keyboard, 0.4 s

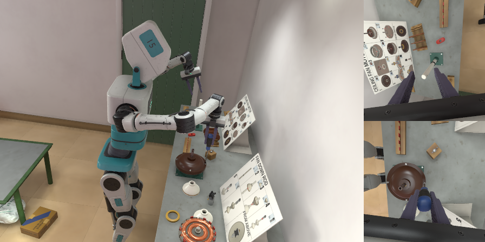R 248 816 1267, 1 100 -1, 98 -1 -19, 29. L 179 704 1712, 39 91 10, -92 39 3, 55. Base. Camera 1024, 5 48 87, 99 -11 0

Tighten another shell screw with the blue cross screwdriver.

R> r3 e3 x29
